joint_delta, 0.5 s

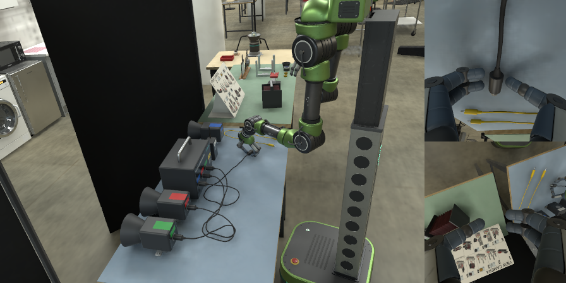R joints 47 6 134 -6 -111 -139, 363 -469 289, 24 26 -93, -9 96 25, 32, tips 0 -25 129, 12 24 130, -12 24 130. L joints -25 -5 94 -1 -49 -161, 450 22 4, -7 -18 -98, 98 -18 -4, 32, tips 0 25 129, 12 -24 130, -12 -24 130. Torso joints 757. Base. Camera -215 1438 983, 47 -74 -49, -87 -49 -10

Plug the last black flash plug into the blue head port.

R500500500500500500501t500500500i500500500m500500499 L501500495502505498491t500496500i500505500m500504500 B500500500
